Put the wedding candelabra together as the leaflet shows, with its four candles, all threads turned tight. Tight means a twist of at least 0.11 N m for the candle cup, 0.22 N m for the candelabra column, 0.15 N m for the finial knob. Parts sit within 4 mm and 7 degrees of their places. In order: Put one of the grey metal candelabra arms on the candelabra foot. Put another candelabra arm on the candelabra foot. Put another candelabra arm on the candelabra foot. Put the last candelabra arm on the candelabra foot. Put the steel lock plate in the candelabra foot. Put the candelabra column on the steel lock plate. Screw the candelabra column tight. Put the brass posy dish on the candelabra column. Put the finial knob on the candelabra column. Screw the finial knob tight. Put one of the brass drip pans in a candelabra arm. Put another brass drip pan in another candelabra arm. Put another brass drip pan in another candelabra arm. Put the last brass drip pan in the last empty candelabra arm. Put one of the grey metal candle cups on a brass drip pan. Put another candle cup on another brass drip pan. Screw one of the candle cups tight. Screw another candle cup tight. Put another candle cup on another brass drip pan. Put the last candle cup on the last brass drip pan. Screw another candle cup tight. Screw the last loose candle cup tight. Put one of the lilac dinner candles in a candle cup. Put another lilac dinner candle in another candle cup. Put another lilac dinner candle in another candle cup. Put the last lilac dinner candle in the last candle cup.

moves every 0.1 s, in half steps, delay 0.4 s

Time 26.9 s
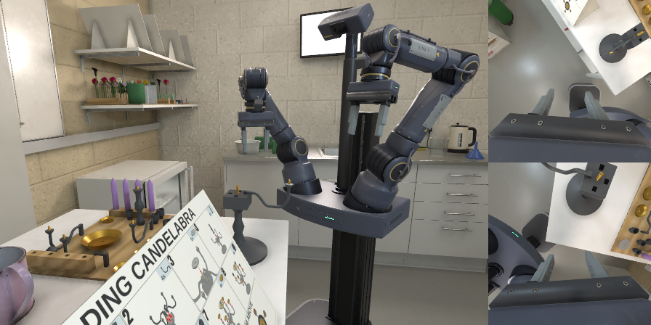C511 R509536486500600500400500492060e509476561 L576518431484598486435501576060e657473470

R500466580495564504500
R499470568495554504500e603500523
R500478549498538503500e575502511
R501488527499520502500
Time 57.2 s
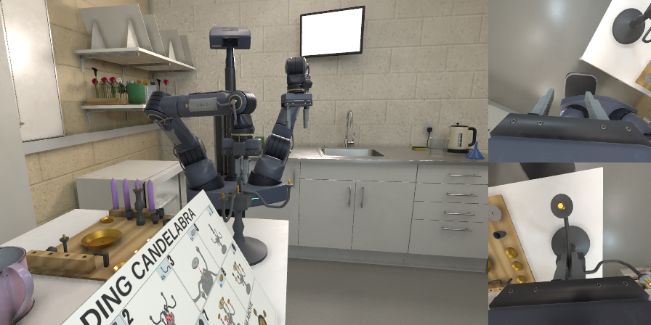C511 R498556456499600496597500478007e430500496 L552522526502599489402500478060e569473609

R499508502
R499508502
R499508502
R499508502
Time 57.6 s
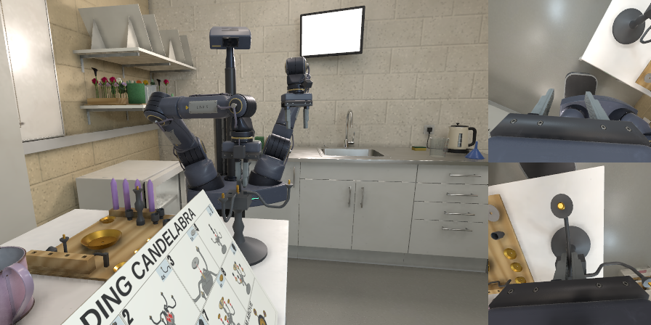C511 R498558456499600496597500478007e430501496 L552522526502599489402500478060e569473609

R499510502
R499510502
R499508502
R499508502
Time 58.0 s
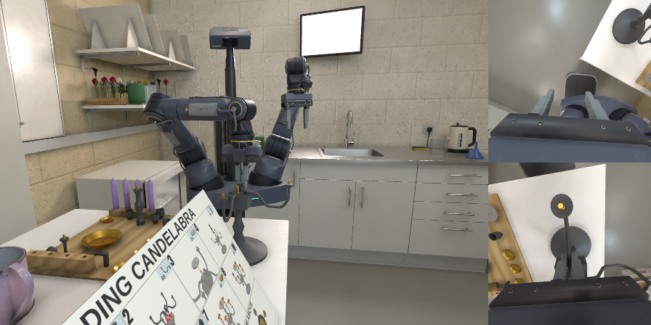C511 R498561456499600496598500478007e430501495 L552522526502599489402500478060e569473609

R499506502
R499504502
hold
R499498502
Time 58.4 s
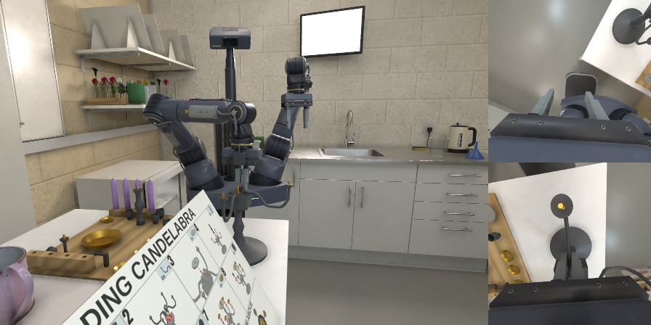C511 R498563456499600496597500478007e429502495 L552522526502599489402500478060e569473609

hold
hold
hold
hold
hold
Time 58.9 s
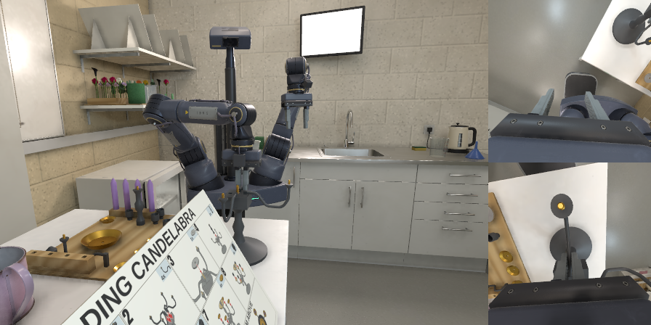C511 R498564456499600496597500478007e429502495 L552522526502599489402500478060e569473609

R499498502500500500519
hold
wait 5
R499486504
R498470503
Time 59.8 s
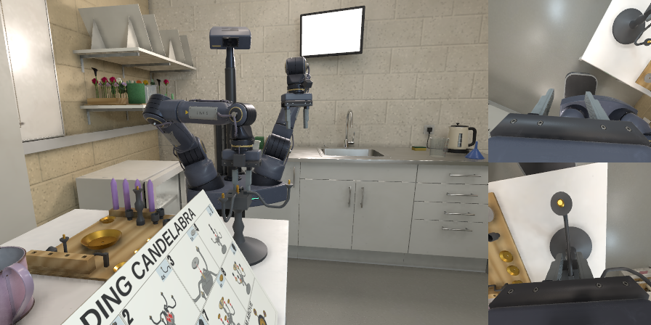C511 R498564456499600496597500478026e429502495 L552522526502599489402500478060e569473609

R490456500500502500500
R481448496500508500503
R457444492500532500500
R434440486501556498500
R418442482501568498500
